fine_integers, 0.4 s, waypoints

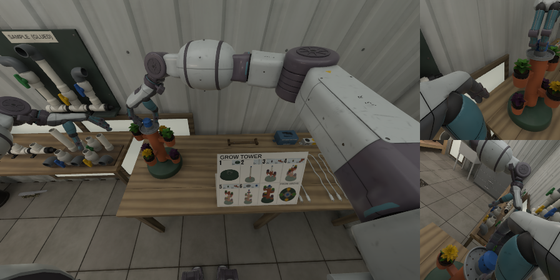R 627 262 367, 1 0 -100, -10 99 0, 47, tips 21 24 153, 30 92 154, 6 92 154. L 613 539 282, -22 -37 -90, -87 50 0, 119, tips 22 14 152, 30 -130 154, 6 -130 154. Base. Camera 134 -4 785, 66 -2 -75, -4 -100 0
62706,26181,36748,-1592,31267,19,4721,2128,2428,15314,3026,9174,15449,616,9203,15405,61345,53871,28174,13682,-23731,3111,11900,2152,1370,15189,2992,-12966,15358,582,-13017,15447,0,0,0

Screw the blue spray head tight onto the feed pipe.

62727,26166,36794,-12702,28717,-69,4704,2120,2442,15314,3023,9190,15450,617,9209,15400,61339,53950,28197,13679,-23732,3135,11900,2152,1370,15189,2992,-12966,15358,582,-13016,15447,-12,-4,2
